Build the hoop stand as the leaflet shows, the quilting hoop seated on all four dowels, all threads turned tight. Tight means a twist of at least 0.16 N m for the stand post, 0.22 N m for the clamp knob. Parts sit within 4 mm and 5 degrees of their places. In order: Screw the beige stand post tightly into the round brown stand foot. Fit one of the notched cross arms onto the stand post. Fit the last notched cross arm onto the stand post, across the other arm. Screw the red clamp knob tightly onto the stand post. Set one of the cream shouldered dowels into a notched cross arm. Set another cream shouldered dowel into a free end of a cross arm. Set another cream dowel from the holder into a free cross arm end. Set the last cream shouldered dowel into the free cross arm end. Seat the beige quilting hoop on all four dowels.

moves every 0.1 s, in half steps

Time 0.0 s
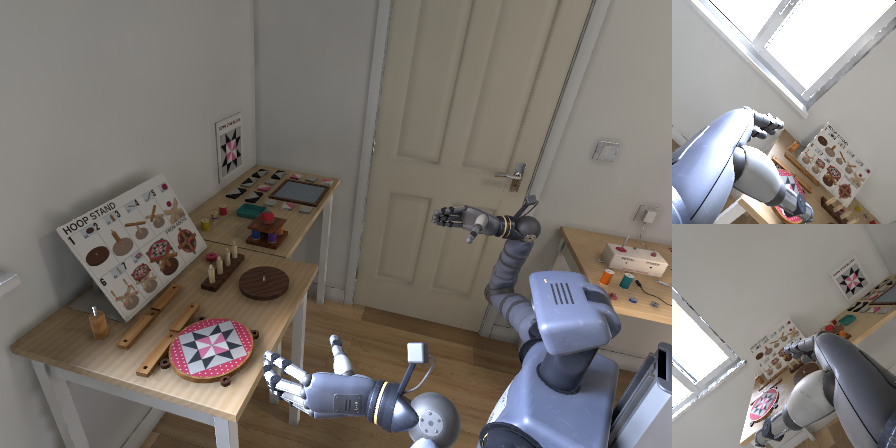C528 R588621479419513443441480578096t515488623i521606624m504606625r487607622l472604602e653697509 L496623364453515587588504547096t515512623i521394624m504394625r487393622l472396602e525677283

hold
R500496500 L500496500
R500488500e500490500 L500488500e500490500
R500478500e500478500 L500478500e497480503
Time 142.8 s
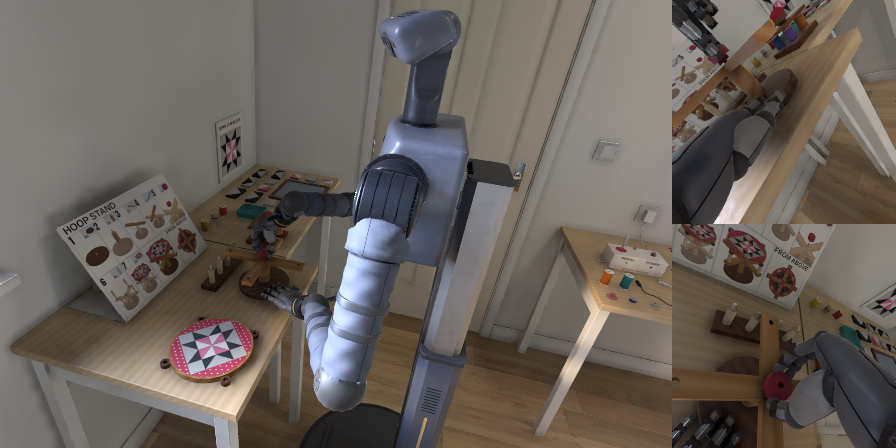C528 R457668505499600499424500565030t515522624i524566626m506567625r490542556l478542551e534640545 L480706477482595525555531422030t556396574i527355595m505347602r482355597l460376584e513647369

R502500499502526499500t502508499m500497500
Rt502506499i499492498m500498500r500501500 Lm500512512
Rt502508499
Rt502509499m500496499
R500500500501502497500t501505499i499495499m500498499
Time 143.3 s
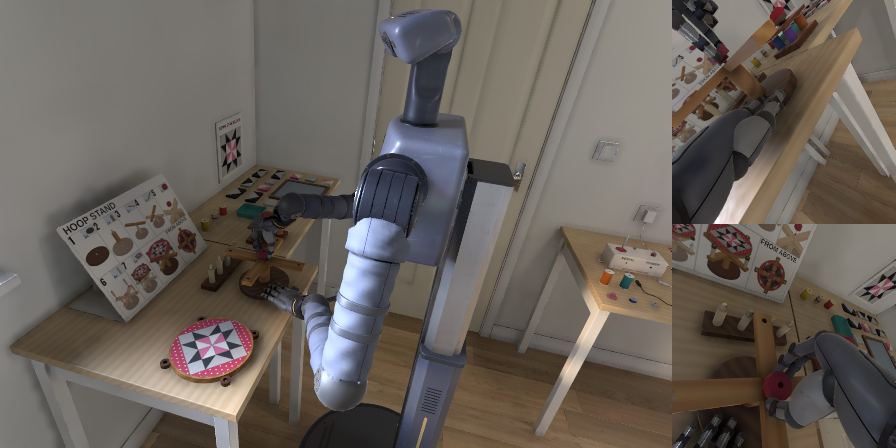C528 R457668505499600500429500570030t516521624i524566626m506567625r490543556l478542551e532640542 L480706477482595525555531422030t556396574i527355595m504346602r482355597l460376584e513647369

R502500499501508497500t500501500i500499500m500499500
R502500499500508500500t500498500i500501500m500502500
R502502499500498500500t500497500i500503500m500503500
R501502502500482500500t500496500i499503500m500504500
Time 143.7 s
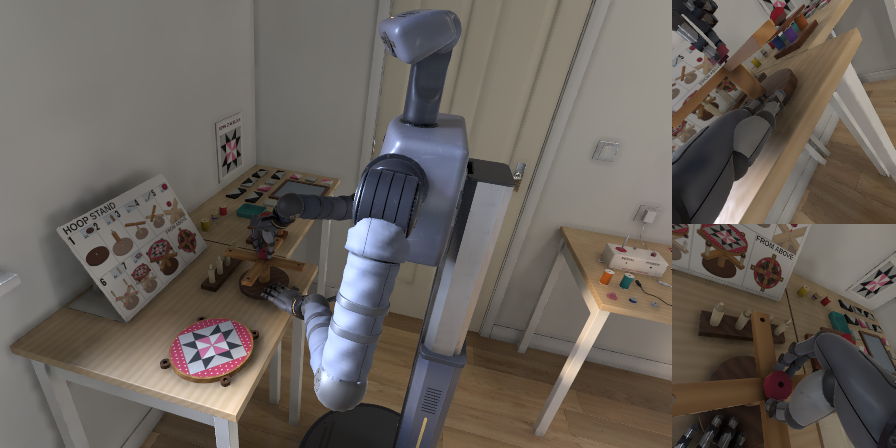C528 R457668504500600500431500572035t515520624i525569626m506569626r490543556l478542551e531641541 L480706477482595525555531422030t556396574i527355595m505346602r482355597l460376584e513647369

R499500503500462500500t500493500i499509499m500508500r500499501l500499501
R498500501500440500500t500493500i499512499m500510500r500498505l500499503
R497500499500416500500t500497500i500509499r500499504l501498506
R500500500500400500500i500503500r500497504e526436595
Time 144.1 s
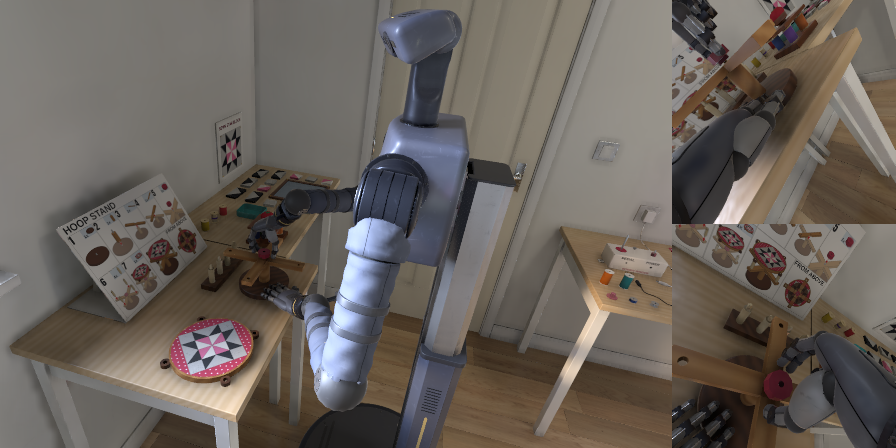C528 R457669504500600501407500538052t515513624i524580625m506579626r490541560l478540554e536635552 L480706477482595525555531422031t556396574i527355595m505346602r482355597l460376584e513647369

R500500500500394500500r500498504l500500502 Lm500513513
R500500500497394499500l500500502
R500500500497396499500r500500502
R497498499498398501500r500500502l501499503e479422553 Lm500513512
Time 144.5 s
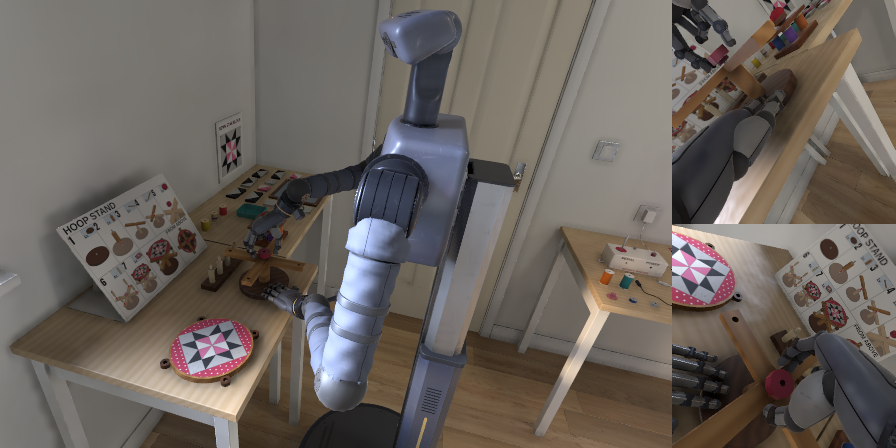C528 R458669504501600501404501472052t515513624i524580626m506580626r490539564l478539557e537620569 L480706477482595525555531422030t556396574i527355595m504347602r482355597l460376584e513647368

R497498499498402501500l500500502e456412543 Lm500512512
R498498501497408499500r500501501e437408532
R497500503497412499500r500501501e435424515 Lm500512512
R496500502498412501500 Lm500512511
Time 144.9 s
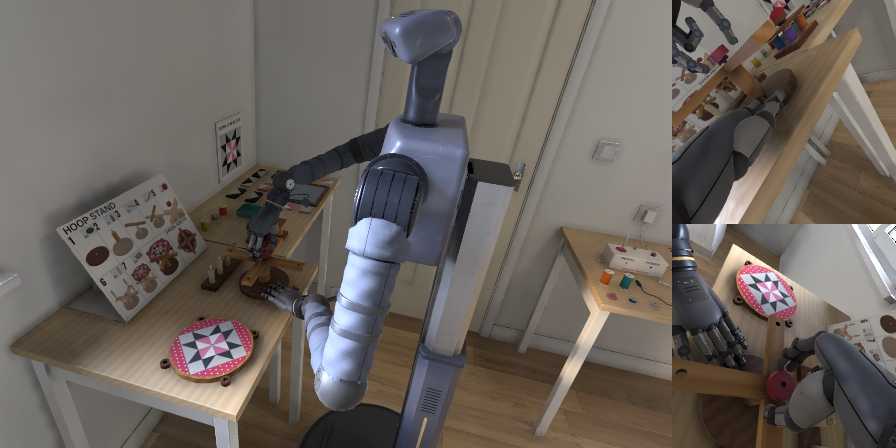C528 R458669504500600501452501413052t515513624i524580626m506580626r490540566l478539559e526603576 L480706477482595525555531422031t556396574i527355595m504346602r482355597l460376584e513647369

R496500502500406500500l501500500 Lm500513512
R500500500499400498500 Lm500512511
R499498498499396498500 Lm500512512
R499500498500394500500
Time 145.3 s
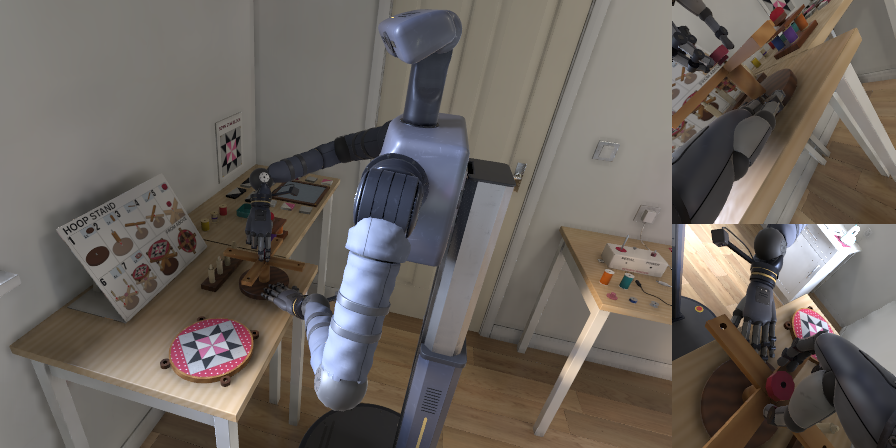C528 R458668504500600500511500401052t515513624i524580626m506580626r490540566l479539560e513603569 L480706477482595525555531422030t556396574i527355595m504347602r482355597l460376584e513647369

R497500499500394500500e422494442
R500500500500394500500
R499500503502394499500e427478438
R499502503502396499500t500502500i500498500m500498500 Lm500513512
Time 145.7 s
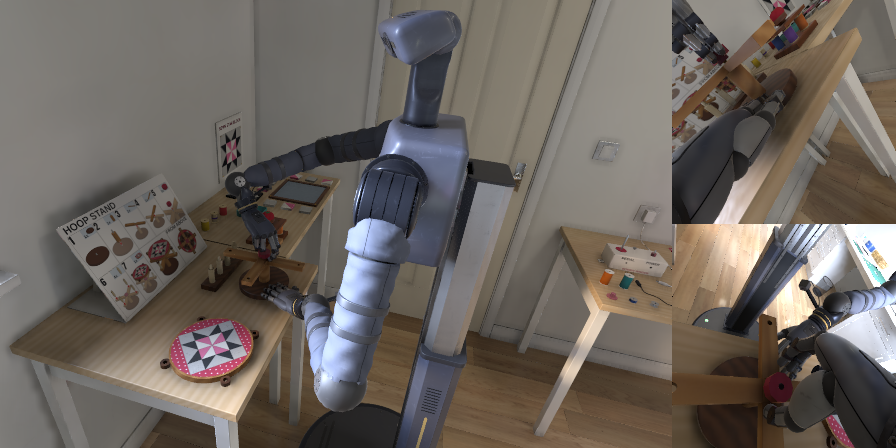C528 R458668504500600499583500444052t515513624i524580626m506580626r490540566l479539560e498601556 L480706477482595525555531422031t556396574i527355595m504346602r482355597l460376584e513647368

R497500503503410501500t500505500i500495500m500495500
R501502502503428501500i500495500m500495500e466484462
R499500503502452499500t500505500i500494500m500494500
R499500503502472499500t500504500i500494500m500494500
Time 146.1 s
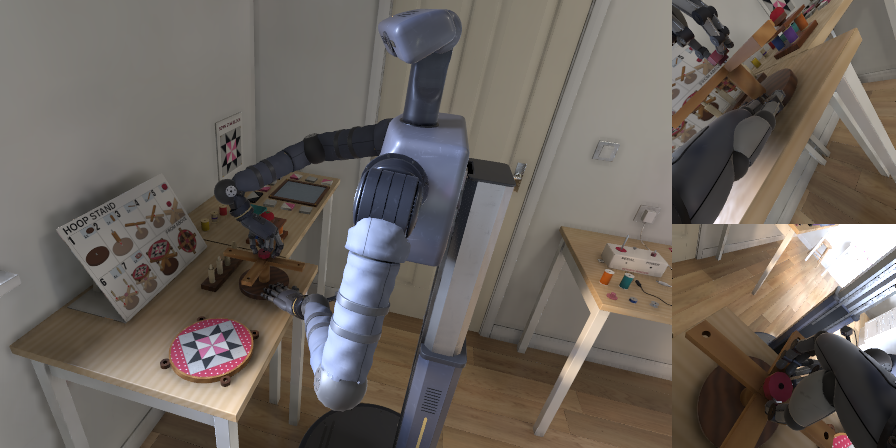C528 R458668504500600499600500495042t515518624i524574626m506575626r490540566l479539560e490598548 L480706477482595525555531422030t556396574i527355595m504347602r482355597l460376584e513646369

Rt500504500i500494500m500494500
R500502500500500500500t500499500i500494500m500494500
R500502500500506500500i500494500m500494500
R500500500500508500500i500494500m500494500
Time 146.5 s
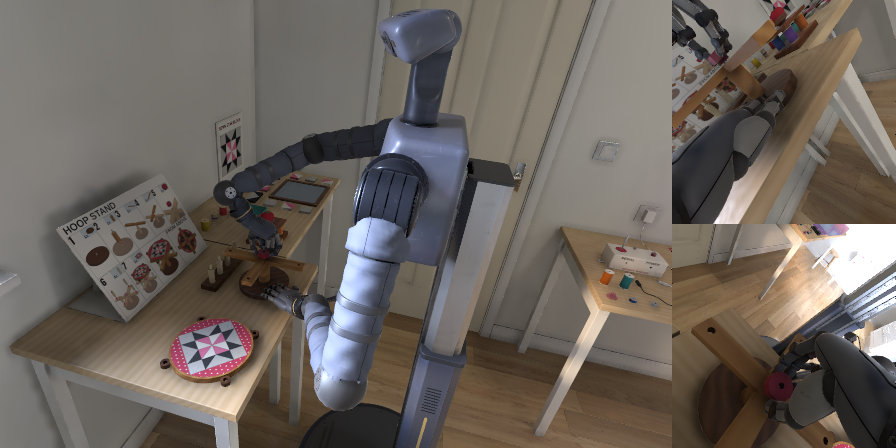C528 R458668504500600500600500498034t515518625i524567626m506567626r490540566l479539559e490598548 L480706477482595525555531422030t556396574i527355595m504347602r482355597l460376584e513647369

R500500500500522500500t500502500i500498500m500499500
R498500501500542500500t500507499i500497499m500498498r500500499
R496502502500568500500t501512498i499496498m500496497r500500497l500500497
R497502499500590500500t501510499m500495498e543510549
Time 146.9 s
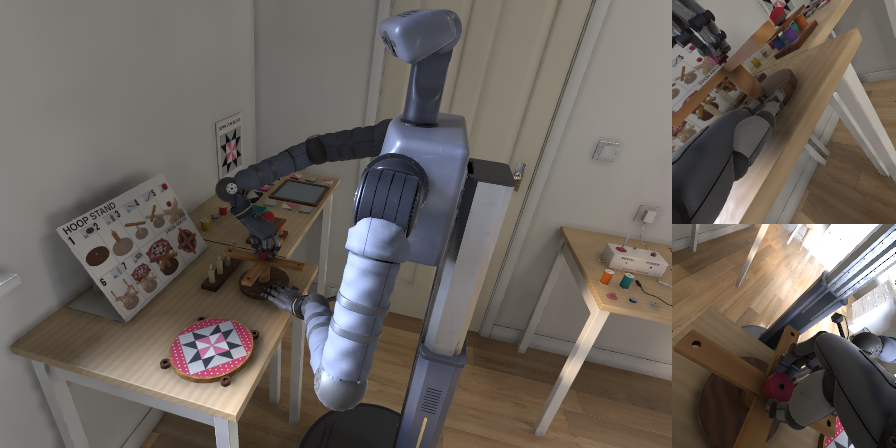C528 R458668504500600500595500469030t515521624i524565626m506567625r490540565l479539559e493600552 L480706477482595525555531422030t556396574i527355595m504347602r482355597l460376584e513647369

R499500498500602500500t501507499r500500497
R497500499498604501500t501507499i499495499r500500497l501500498
R498500501498604501500r500500497l501501498e572506565 Lm501512512
R498500501500604500500t501508499m500494498r500500497l501501498
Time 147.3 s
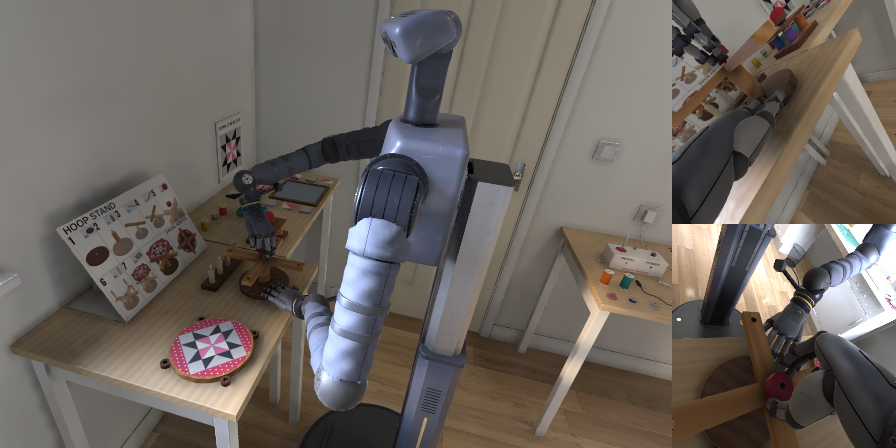C528 R458668504500600500548500412030t515521624i524565625m506567625r490540561l479540555e506601564 L480706477482595525555531422030t556396574i527355595m504347602r482355597l460376584e513647369

R498500501500606500500t501509498i499494498r500500497l500500498
R496500502500606500500m500493497l500500498
R497500503499598503500r500501498l500500498e561484541
R499502503499588503500l500501498
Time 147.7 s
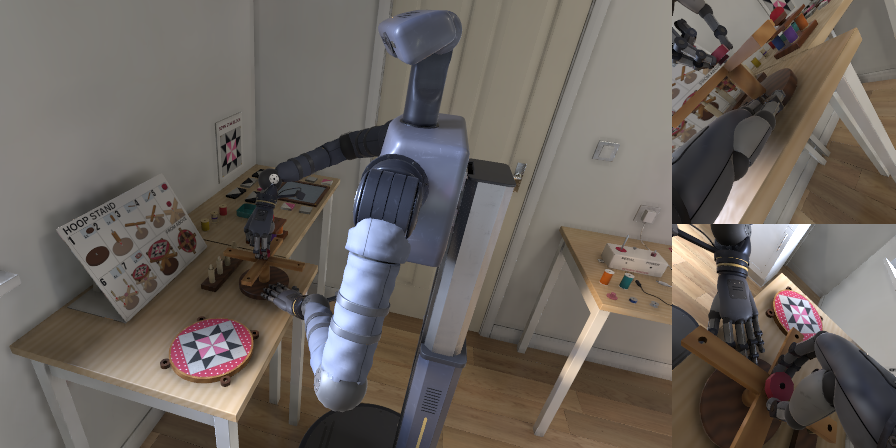C528 R457669504500600500475500403030t515522624i524565625m507567625r491540558l479540553e521600574 L480706477482595525555531422031t556396574i527355595m505346602r482355597l460376584e513647369

R499500503500582500500t502509499r499501498e550516515
R499500503500580500500e556552499 Lm500513512
R499500503501582502500e563578484
R499500503501590502500r500502499l500501499e562598462
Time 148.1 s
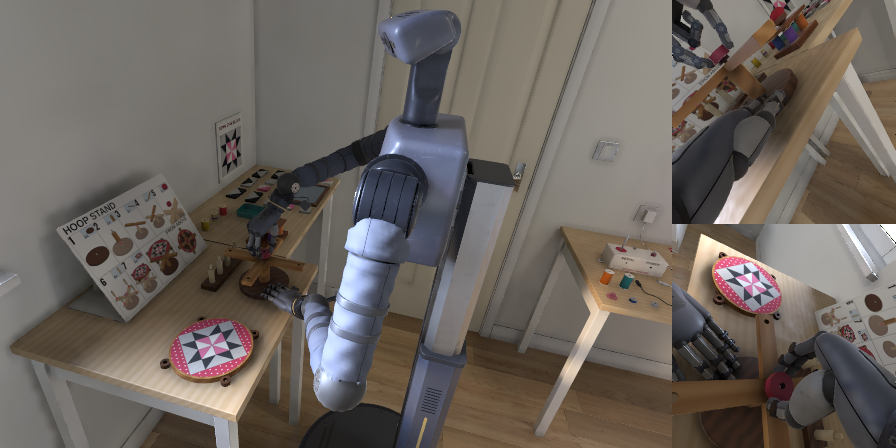C528 R457669504500600499425500434030t515522624i524565625m507567625r490541556l479541551e532609575 L480706477482595525555531422030t556396574i527355595m505347602r482355597l460376584e513647369

R500500504502598499500e547598447
R500500504502604499500
R500500504503606501500 Lm499512512
R500500504503608501500
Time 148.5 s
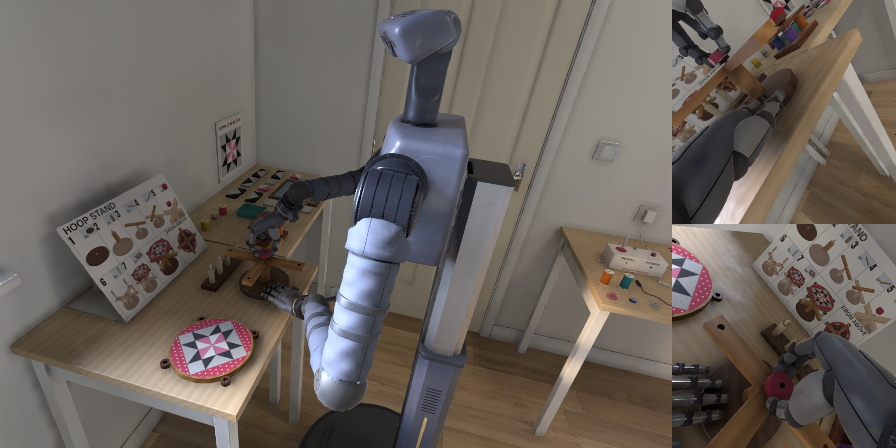C528 R457669504501600499400500492030t516522624i524566625m507567625r490543556l478542551e538627562 L480706477482595525555531422030t556396574i527355595m505347602r482355597l460376584e513647369

R502500504503608501500
R502500504504594498500e467556410
R503500501504574498500t500507499i499494499m499494499
R503500501502548499500t500508498m499493498
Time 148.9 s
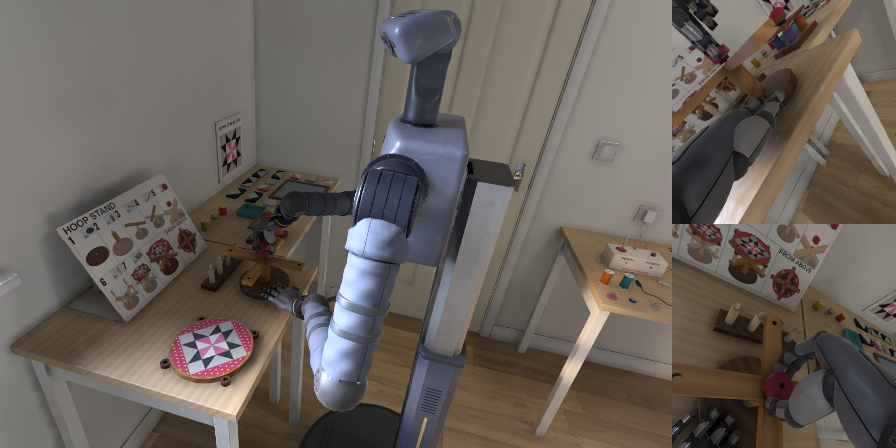C528 R457669505500600500423500563030t516522624i524566625m506567625r490543556l478542551e533639544 L480706477482595525555531422031t556396574i527355595m505346602r482355597l460376584e513647369

R503500501502522499500t499506499i499495499m500495499
R503500501m500494498 Lm498513512
Rt500508498i499494498
Rt500509498
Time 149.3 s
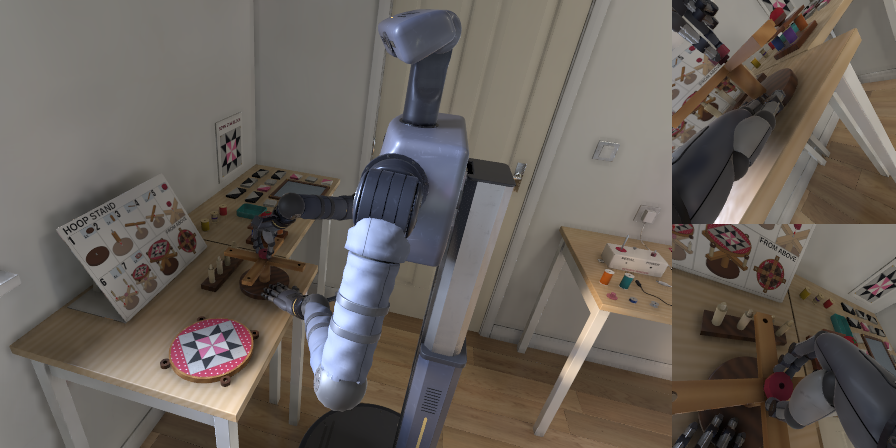C528 R457669505500600500430500571030t516521624i524565625m506567626r490543556l478542551e532641541 L480706477482595525555531422030t556396574i527355595m505347602r482355597l460376584e513647369

R503500501500502500500t500504499i499497499m500497499
R503500501500508500500t500499500i500501500m500501500
R503500501499504498500t500498500i500502500m500502500
R503500501501494497500t500497500i500503500m500503500
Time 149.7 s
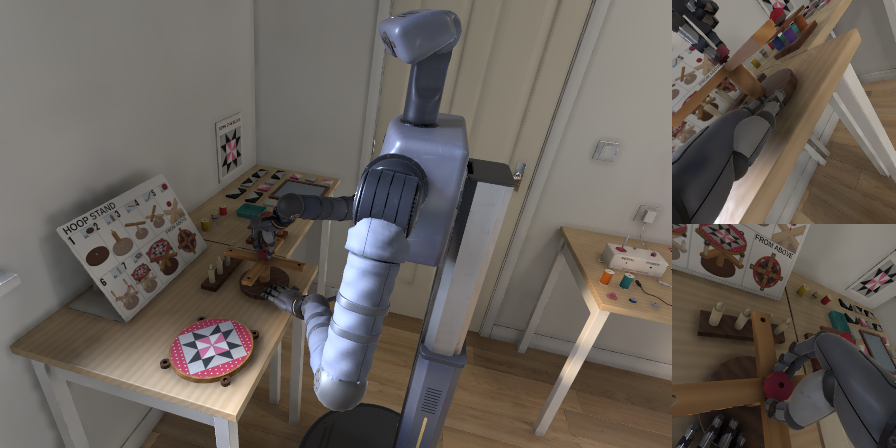C528 R457669505500600500432500573034t516520624i524568625m506569626r490543556l478542551e532641540 L480706477482595525555531422030t556396574i527355595m505347602r482355597l460376584e513647369

R503500501502476499500t500496500i500503500m500504500
R500500500500458500500t500492500i500512500m500510500r500499502l500499502e514478548
R499500498500434500500t499494500i499512500m500510500r500499504l500499503
R497500499500414500500t499498500i499508500r500497505l501498506
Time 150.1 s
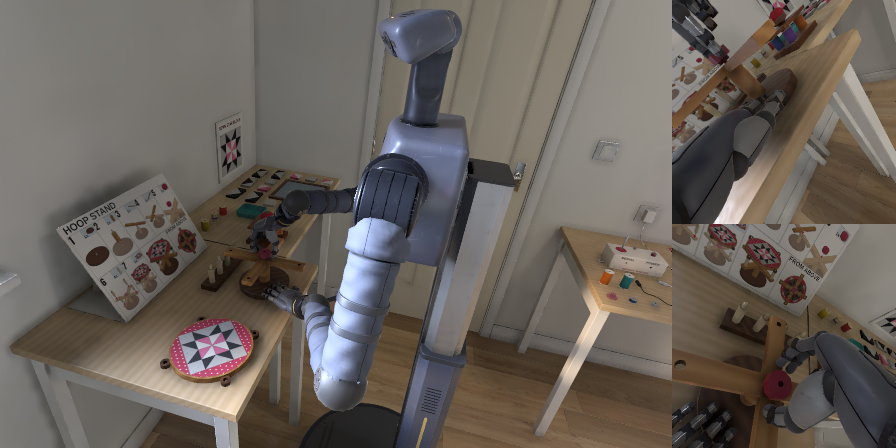C528 R458669505500600501410500543052t516513624i524580626m506579626r490542559l478541553e534637549 L480706477482595525555531422030t556396574i527355595m504347602r482355597l460376584e513647369

R499500498500402500500r500499506l500499503
R500500500497398499500
R500500500497398499500r500500504l500500502 Lm499512512
R497500499498398501500
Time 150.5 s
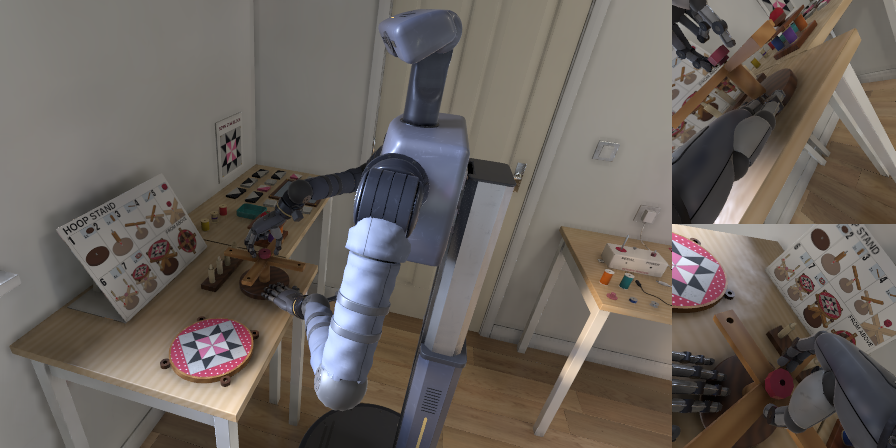C528 R458669505501600501404501471052t515514624i523580626m506580626r490540565l478540557e539624566 L480706477482595525555531422030t556396574i527355595m504347602r482355597l460376584e513647369

R497500499498400501500r500500502e475422552
R497498499498404501500l500500502e454412544
R497498499498408501500e437410532
R496498502498412501500e438434512
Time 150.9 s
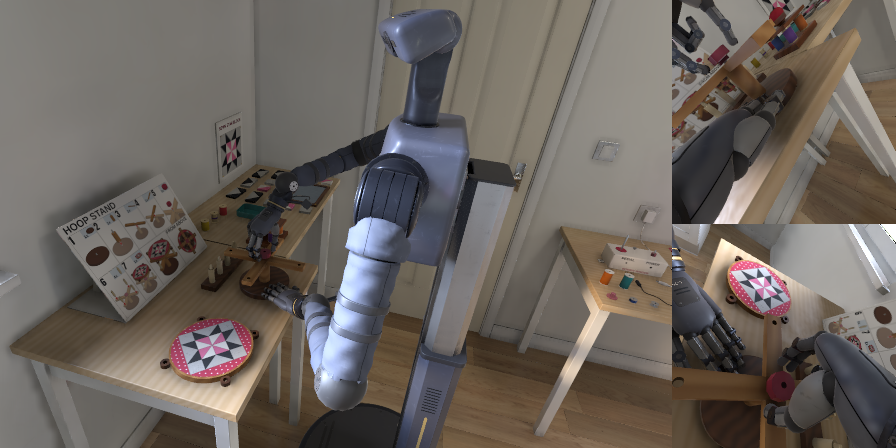C528 R458669504500600501445501417052t515514624i523580626m506580626r490541566l478540559e530606575 L480706477482595525555531422030t556396574i527355595m504346602r482355597l460376584e513647369

R497500503499414498500l501499501
R498500501499408498500
R499500498499400498500
R497498499498398501500
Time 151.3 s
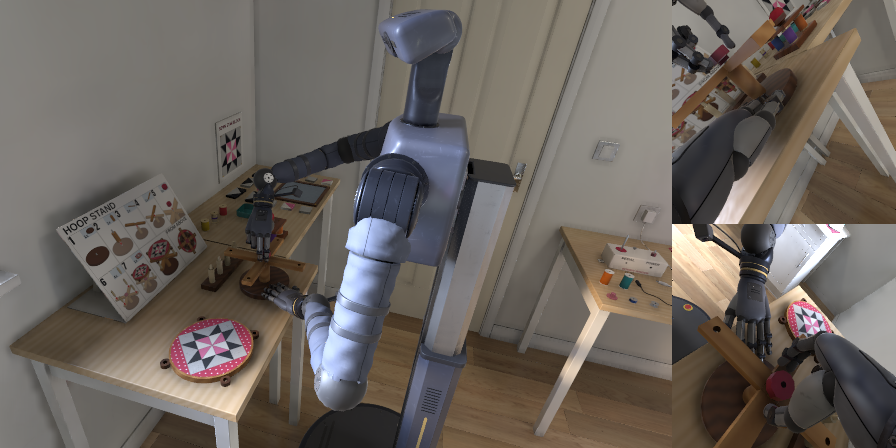C528 R458669505500600501501501400052t515514624i523580626m506580626r490540566l479539560e518604571 L480706477482595525555531422030t556396574i527355595m504346602r482355597l460376584e513647369

R497500499500398500500
R500500500500398500500e421492445
R500500500502398499500
R498500501502398499500 Lm499513513
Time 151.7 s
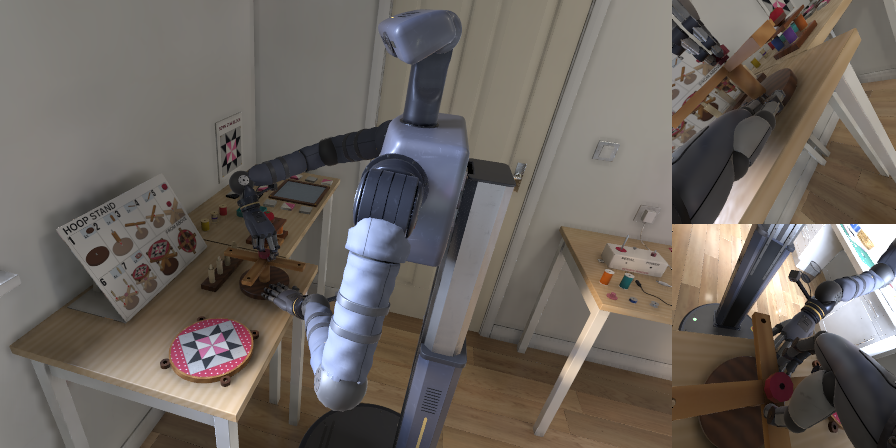C528 R458668504500600499575500433052t515514624i523580626m506580626r490540566l479539560e503603560 L480706477482595525555531422031t556396574i527355595m504346602r482355597l460376584e513647369

R498502501502400499500t500504500i500496500m500495500
R498500501502416499500t500505500i500495500m500494500
R498500501502436499500t500505500i500495500m500494500e468486466 Lm499512512
R499502503502458499500t500504500i500495500m500494500 Lm499512511
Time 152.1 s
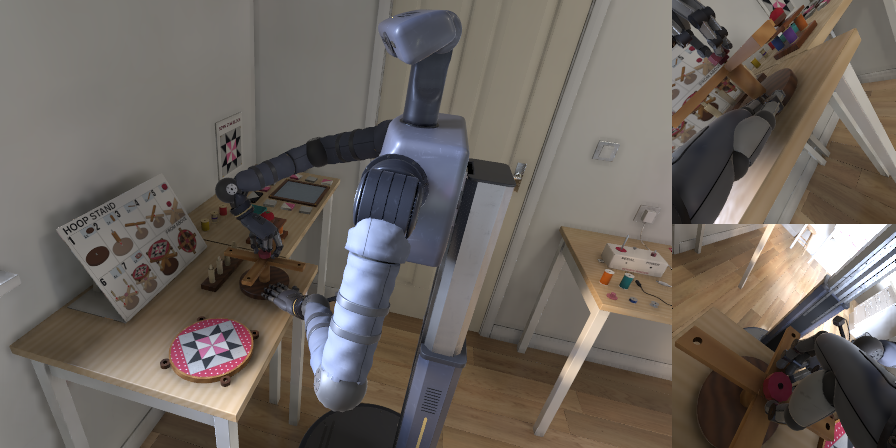C528 R458668504500600500599499483041t515518624i523575626m506574626r490540566l479539560e493601550 L480706477482595525555531422031t556396574i527355595m504346602r482355597l460376584e513647369

R499502503501478502500t500504500i500494500m500494500
Ri500494500m500494500
R500500500500502500500t500499500i500494500m500494500 Lm499513512
R500500500500508500500i500494500m500494500
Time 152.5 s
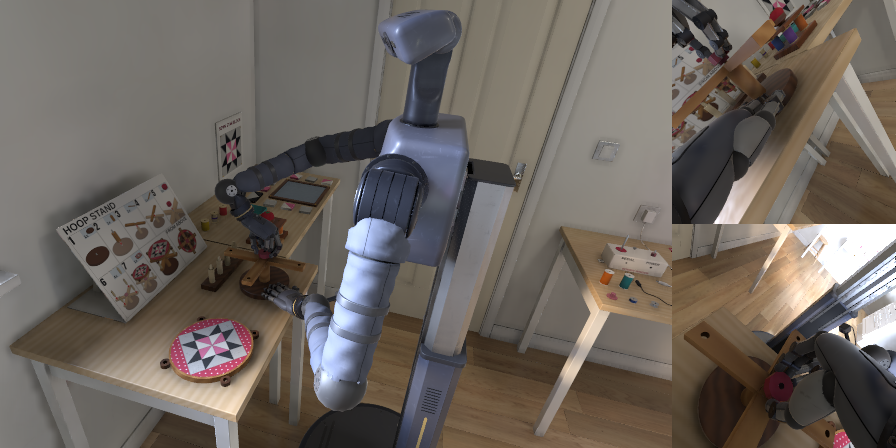C528 R458669504500600500599500488033t515519624i523568626m506567626r490540566l479539560e492600549 L480706477482595525555531422030t556396574i527355595m504347602r482355597l460376584e513647369

R500500500500512500500i500494500m500499500
R498500501500528500500i500496500m500500499
R496502500500548500500t500506499i500498499m500496498 Lm499512512
R497502499500574500500t500510499i499496498m500493498r500500497l500500498
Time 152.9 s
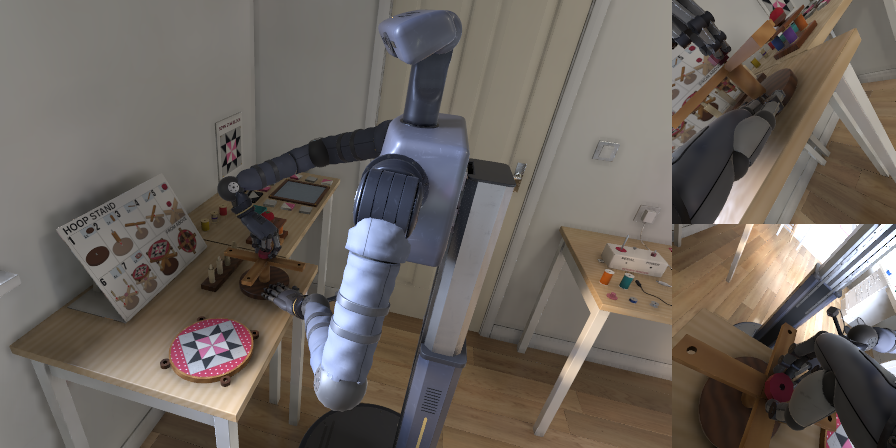C528 R458669505500600500595500468032t515519624i524565626m507567626r490540566l479539560e494602552 L480706477482595525555531422030t556396574i527355595m504347602r482355597l460376584e513647369

R497500499500592500500t500510499l501500497e548508551
R497500499500600500500t500510499i499495499m499493498r500500497
R496500500498602501500t501508499r500500497l501501497
R496502502498602501500t501509498m499492497r500500497e574504559
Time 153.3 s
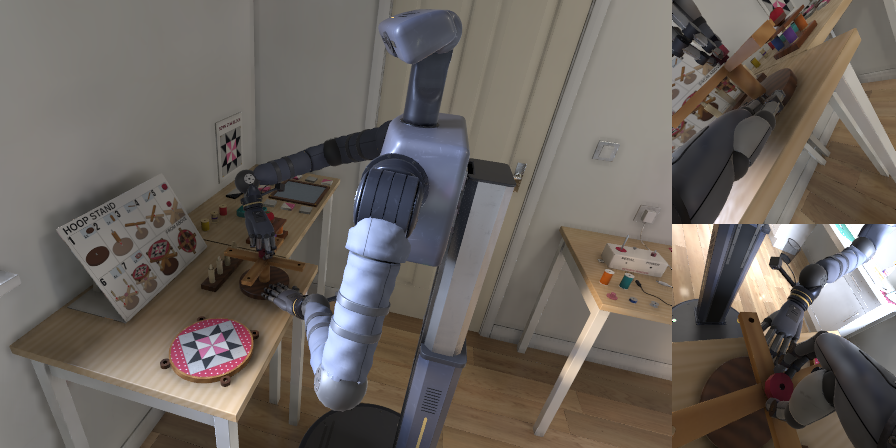C528 R458669504500600500544500410030t515521624i524565626m506567626r490540562l479540556e506604563 L480706477482595525555531422031t556396574i527355595m504346602r482355597l460376584e513647369

R496502502498602501500t501510498i499494498r500500497l500500498
R496502502500602500500r500500497l500500498
R497502503501600502500t500510498m500492497l500500498
R498500505501596502500r500501497l500501498 Lm499513512
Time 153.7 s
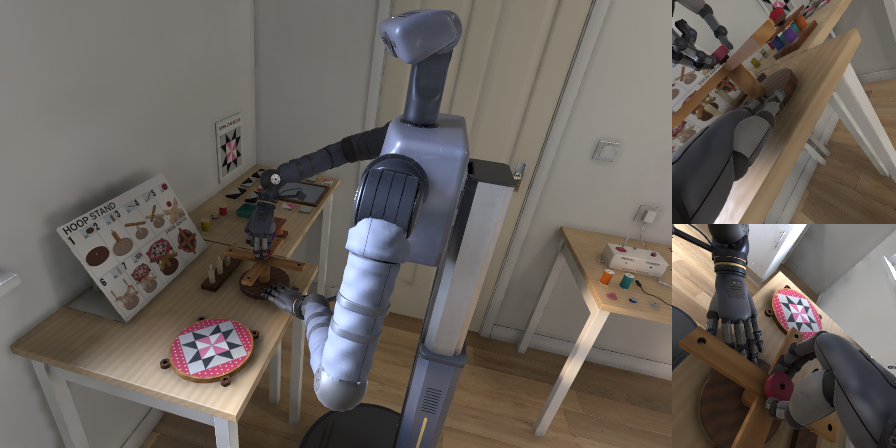C528 R458669504500600500472501404029t515522624i524565625m506567626r491540559l479540553e521603573 L480706477482595525555531422031t556396574i527355595m504346602r482355597l460376584e513647369

R499500503498592501500e559512520
R499502503498590501500e563550499
R499500503501590502500m500491497r499501499l500501499e568582477
R500500504503594501500e556586463
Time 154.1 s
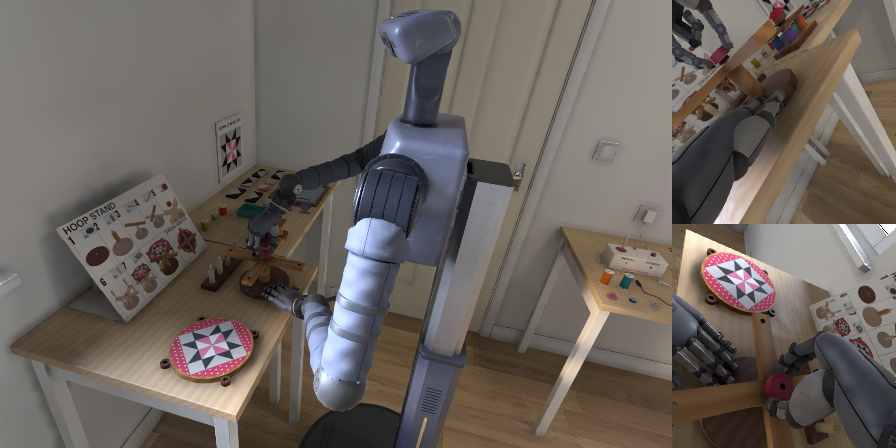C528 R457669504500600499419500441029t515522624i524565625m506567626r490542557l479541552e534612573 L480706477482595525555531422030t556396574i527355595m505347602r482355597l460376584e513647369

R500502504502600499500
R500502504502602499500r500502499
R501500506503604501500
R502500506503604501500
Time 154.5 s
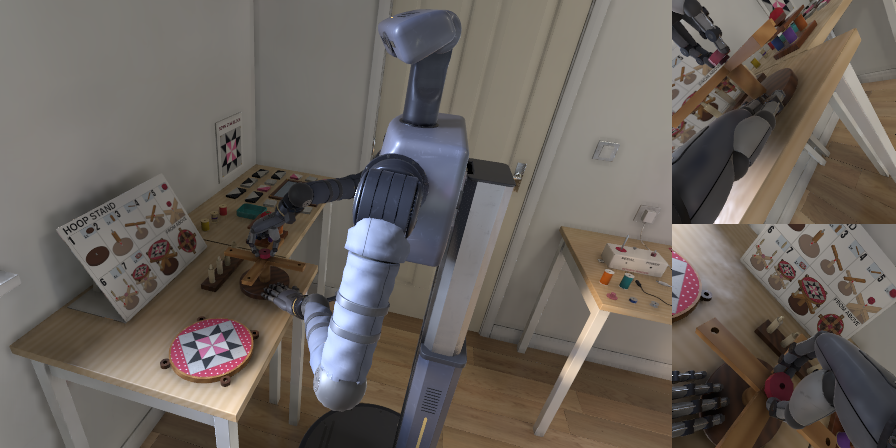C528 R457669504500600499400500501030t515522624i524566625m506567626r490543556l478541551e539628562 L480706477482595525555531422030t556396574i527355595m505347602r482355597l460376584e513647369

R502500504502604499500
R503500503502594499500e469556409
R503500503504576498500
R503500501504550498500
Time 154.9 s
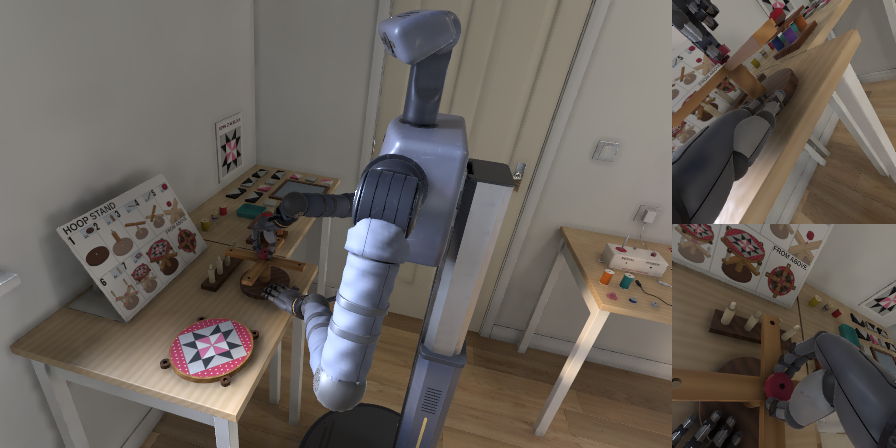C528 R457669505499600499422500563030t516522624i524565625m506567626r490543556l478541551e534640544 L480706477482595525555531422030t556396574i527355595m505347602r482355597l460376584e513647369

R504500500501524497500
Lm497512512
hold
hold
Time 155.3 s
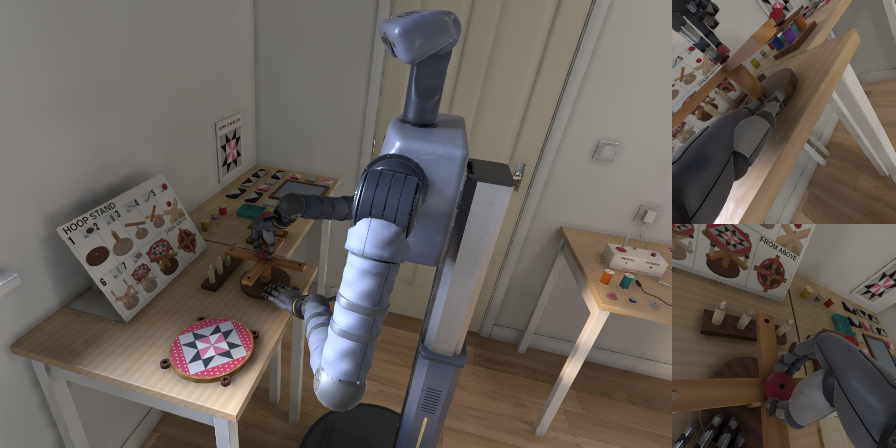C528 R457669505500600499429500571029t516522624i524565625m506567626r490543556l478541551e533641541 L480706477482595525555531422030t556396574i527355595m505346602r482355597l460376584e513647368

R503500501502504499500t499505499i500497499m500495498
R504500500502508499500t499500500i500499500m500499500
R504500500502502499500t500499500i500502500m500502500
R503500501501490497500t500497500i499503500m500503500
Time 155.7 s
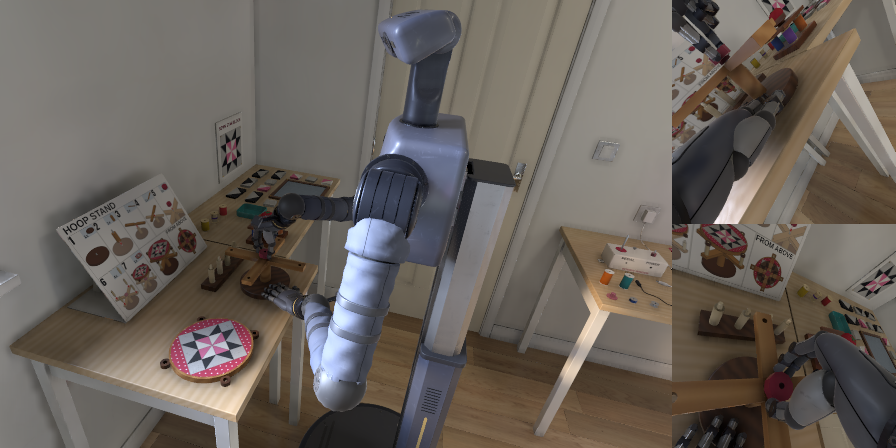C528 R458669505499600500431500572033t516520624i524568626m507569626r490543556l478541551e532642540 L480706477482595525554531422030t556396574i527355595m505346602r482355597l460376584e513647368

R503500501501470497500t500496500i499504500m500503500
R501500502500450500500t500492500i500510500m500510499r500499502l500499502e518474556 Lm497513513
R500500500500426500500i500513499m500510499r500496504l500499504
R499502498500408500500t500497500i500509499r500499505l500499503
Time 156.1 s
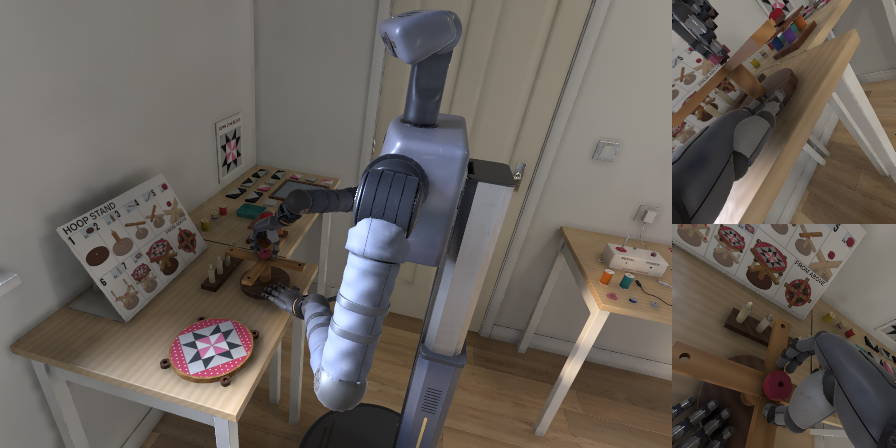C528 R458669505500600501407500537051t516513624i524579625m507579625r490541559l478540554e536637551 L481706477482595525554531422030t556396574i527355595m504346602r482355597l460376584e513647369

R499502498500398500500i500503500r500499503l501499505 Lm497512512
R499500498500396500500r500501504 Lm498513512
R500500500500398500500l501499504
R498500501497398499500i500499500r500500503l500500502
